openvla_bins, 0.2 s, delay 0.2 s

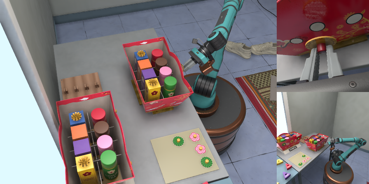R 250 -128 1514, -75 64 15, -31 -54 78, 15. Base. Camera 1188, 1 -64 -77

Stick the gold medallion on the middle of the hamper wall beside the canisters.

128 128 128 128 128 128 28 128 128 128
